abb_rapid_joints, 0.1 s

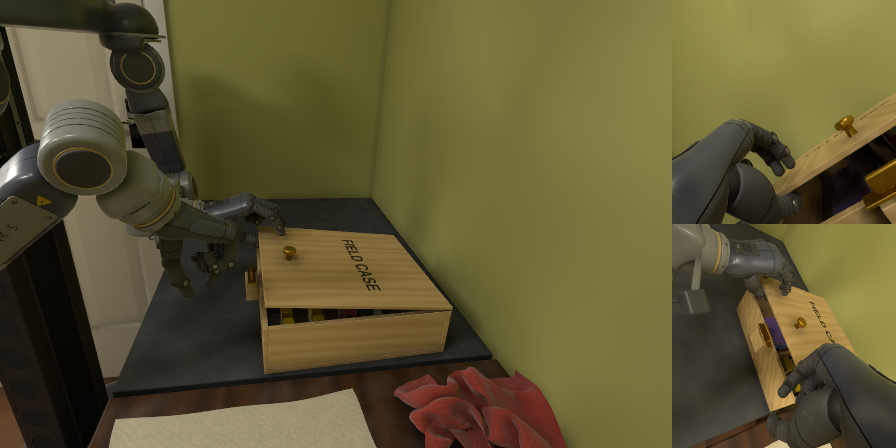R joints 74 38 -61 118 70 -101 -36, 374 -222 173, 0 0 -100, 50 86 0, 10, tips 15 29 124, 15 65 125, 7 43 74, -10 41 66, -22 39 60. L joints 31 9 -104 99 -78 -92 83, 419 22 133, 72 23 -65, -62 -19 -76, 24, tips 15 -27 125, 24 -66 125, 6 -66 125, -10 -40 66, -21 -39 59. Torso joints 564. Base. Camera 581 -658 469, -5 91 -40, 100 8 5
T_ROB_R: MoveAbsJ [74.0,37.5,-60.6,117.5,70.4,-101.3,-36.4], vmax, fine, tool0;
T_ROB_R: g_MoveTo 10.3;
T_ROB_R: Set_thumb [14.6,28.6,124.4];
T_ROB_R: Set_index [15.2,64.6,125.1];
T_ROB_R: Set_middle [6.7,43.3,73.8];
T_ROB_R: Set_ring [-9.9,40.7,66.1];
T_ROB_R: Set_little [-21.5,39.1,59.7];
T_ROB_L: MoveAbsJ [31.3,9.0,-104.2,98.9,-77.7,-91.7,83.4], vmax, fine, tool0;
T_ROB_L: g_MoveTo 24.0;
T_ROB_L: Set_thumb [15.0,-27.2,124.8];
T_ROB_L: Set_index [23.9,-66.2,125.2];
T_ROB_L: Set_middle [6.3,-66.1,125.2];
T_ROB_L: Set_ring [-9.8,-40.1,65.9];
T_ROB_L: Set_little [-21.1,-39.3,59.5];
Set_torso [564.0];
Set_base [0.0,0.0,0.0];

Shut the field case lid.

T_ROB_R: g_MoveTo 10.5;
T_ROB_R: Set_thumb [14.8,29.0,124.4];
T_ROB_R: Set_index [14.7,64.7,125.5];
T_ROB_R: Set_middle [6.6,43.2,73.3];
T_ROB_R: Set_ring [-10.0,40.7,65.6];
T_ROB_R: Set_little [-21.2,39.1,59.5];
T_ROB_L: MoveAbsJ [31.2,8.9,-104.0,98.6,-77.6,-91.6,83.5], vmax, fine, tool0;
T_ROB_L: g_MoveTo 22.5;
T_ROB_L: Set_thumb [14.9,-29.0,124.5];
T_ROB_L: Set_index [23.8,-66.1,125.1];
T_ROB_L: Set_middle [6.3,-66.2,125.1];
T_ROB_L: Set_ring [-9.9,-40.0,66.5];
T_ROB_L: Set_little [-21.7,-39.4,59.0];
Set_base [-0.2,0.0,0.0];
